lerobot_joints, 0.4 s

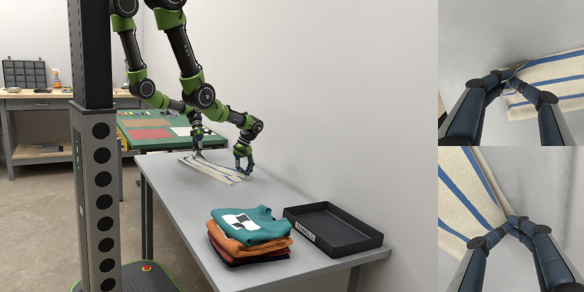R joints -5 18 53 12 -93 18, 541 -159 835, 28 0 -96, 92 -27 27, 0, tips 0 -5 146, 12 3 148, -12 3 147. L joints 7 9 64 38 -86 63, 488 202 834, 5 0 -100, -20 -98 -1, 0, tips 0 5 143, 12 -5 146, -12 -6 145. Torso joints 818. Base. Camera -432 -1315 1372, 55 79 -27, 83 -56 5
{"right_j1.pos": -5.2, "right_j2.pos": 18.0, "right_j3.pos": 53.3, "right_j4.pos": 12.1, "right_j5.pos": -92.7, "right_j6.pos": 17.7, "right_grip.pos": 0, "right_thumb_x.pos": 0.0, "right_thumb_y.pos": -5.3, "right_thumb_z.pos": 146.0, "right_index_x.pos": 11.5, "right_index_y.pos": 3.1, "right_index_z.pos": 147.9, "right_middle_x.pos": -11.5, "right_middle_y.pos": 3.1, "right_middle_z.pos": 147.2, "left_j1.pos": 7.0, "left_j2.pos": 9.1, "left_j3.pos": 63.8, "left_j4.pos": 38.0, "left_j5.pos": -86.0, "left_j6.pos": 63.4, "left_grip.pos": 0, "left_thumb_x.pos": 0.0, "left_thumb_y.pos": 4.8, "left_thumb_z.pos": 142.6, "left_index_x.pos": 11.5, "left_index_y.pos": -5.4, "left_index_z.pos": 145.6, "left_middle_x.pos": -11.5, "left_middle_y.pos": -5.8, "left_middle_z.pos": 145.0, "t1.pos": 818.1, "forward.pos": 0.0, "left.pos": 0.0, "turn_left.pos": 0.0}

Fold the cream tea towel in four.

{"right_j1.pos": -5.4, "right_j2.pos": 18.5, "right_j3.pos": 50.7, "right_j4.pos": 11.0, "right_j5.pos": -87.7, "right_j6.pos": 15.4, "right_grip.pos": 0, "right_thumb_x.pos": 0.0, "right_thumb_y.pos": 1.7, "right_thumb_z.pos": 142.0, "right_index_x.pos": 11.5, "right_index_y.pos": -1.9, "right_index_z.pos": 143.8, "right_middle_x.pos": -11.5, "right_middle_y.pos": -1.4, "right_middle_z.pos": 144.2, "left_j1.pos": 7.6, "left_j2.pos": 10.4, "left_j3.pos": 59.8, "left_j4.pos": 39.4, "left_j5.pos": -82.0, "left_j6.pos": 67.7, "left_grip.pos": 0, "left_thumb_x.pos": 0.0, "left_thumb_y.pos": 5.3, "left_thumb_z.pos": 142.6, "left_index_x.pos": 11.5, "left_index_y.pos": -4.4, "left_index_z.pos": 144.6, "left_middle_x.pos": -11.5, "left_middle_y.pos": -5.8, "left_middle_z.pos": 144.5, "t1.pos": 818.1, "forward.pos": 0.0, "left.pos": -0.1, "turn_left.pos": 0.0}
